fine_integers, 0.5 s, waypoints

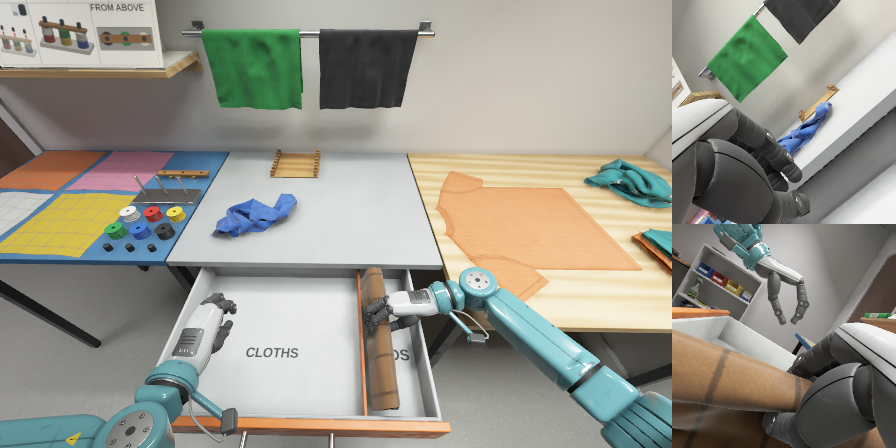R 415 -86 735, -19 57 -80, 9 82 56, 2, tips 15 41 123, 21 59 125, 4 57 123. L 407 208 807, 57 0 -82, -82 1 -57, 10, tips 15 -35 125, 21 -59 125, 4 -60 125. Base. Head 0 45. Camera 180 0 1291, 71 0 -71, 0 -100 0
41488,-8598,73542,-448,-27996,-8755,246,1469,4058,12253,2058,5876,12487,396,5731,12337,40671,20825,80729,-18657,18757,-5897,986,1459,-3470,12475,2094,-5942,12540,407,-5969,12535,0,0,0,10,7846

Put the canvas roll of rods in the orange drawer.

41444,-8969,72000,-548,-28129,-8683,0,1622,4810,12054,2022,5156,12276,397,5685,12319,40643,20837,80721,-18656,18757,-5899,1003,1470,-3434,12484,2149,-5903,12558,409,-5979,12559,0,0,0,26,7840
